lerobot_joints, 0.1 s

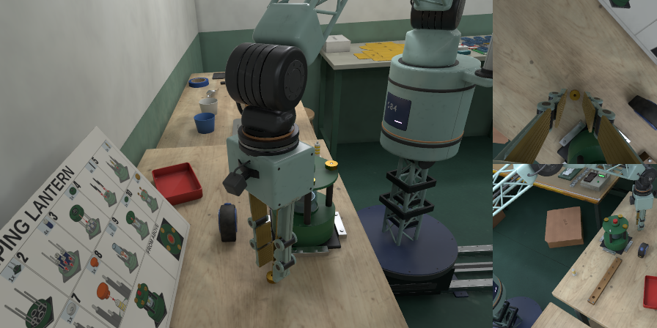R joints -33 63 62 0 56 17, 875 559 53, 0 0 -100, 29 -96 0, 36. Torso joints 233. Base. Camera 1049 998 525, -26 -83 -49, -94 33 -6
{"j1.pos": -33.5, "j2.pos": 62.8, "j3.pos": 61.5, "j4.pos": 0.0, "j5.pos": 55.6, "j6.pos": 16.6, "grip.pos": 20, "t1.pos": 232.8, "forward.pos": 0.0, "left.pos": 0.0, "turn_left.pos": 0.0}

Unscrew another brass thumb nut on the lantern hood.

{"j1.pos": -33.5, "j2.pos": 60.6, "j3.pos": 61.2, "j4.pos": 0.0, "j5.pos": 58.1, "j6.pos": 34.7, "grip.pos": 20, "t1.pos": 232.8, "forward.pos": 0.1, "left.pos": 0.0, "turn_left.pos": 0.0}
